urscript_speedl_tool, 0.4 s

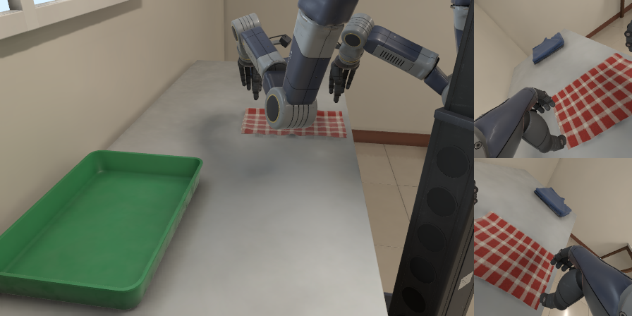R 297 404 1185, -3 100 0, 10 0 100, 60, tips 15 9 125, 21 84 125, 4 85 125, -12 85 122, -27 87 109. L 61 402 1205, 4 100 0, -10 0 -99, 60, tips 15 -9 124, 21 -84 125, 4 -85 125, -13 -86 122, -28 -87 109. Base. Camera 531, 0 47 88, 100 0 0

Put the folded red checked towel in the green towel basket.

speedl(in_tool([-0.002, 0.010, 0.026, 0.00, 0.00, 0.00]), a=5) # right
rq_move(114) # right
set_thumb([0.002, 0.011, 0.000]) # right
set_index([0.000, -0.009, 0.000]) # right
set_middle([0.000, -0.008, 0.000]) # right
set_ring([0.000, -0.010, 0.000]) # right
set_little([0.000, -0.010, 0.000]) # right
speedl(in_tool([0.001, -0.010, 0.026, 0.00, 0.00, 0.00]), a=5) # left
rq_move(118) # left
set_thumb([-0.001, -0.013, 0.001]) # left
set_index([0.000, 0.009, 0.000]) # left
set_middle([0.000, 0.007, 0.000]) # left
set_ring([0.000, 0.014, 0.000]) # left
set_little([0.000, 0.010, -0.002]) # left
set_base([0.000, 0.000, 0.000])
